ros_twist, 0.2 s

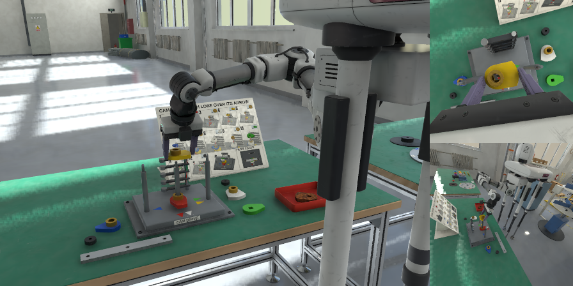R 674 179 1026, 39 -7 -92, -18 -98 0, 71. Base. Camera -263 643 1383, 81 -51 -30, -54 -84 -2

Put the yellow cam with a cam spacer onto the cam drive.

twist: {linear: {x: 0.000, y: 0.002, z: -0.054}, angular: {x: 0.03, y: -0.03, z: -0.04}}
gripper: {position: 0.055}
cmd_vel: {linear: {x: 0.000, y: 0.000}, angular: {z: 0.00}}
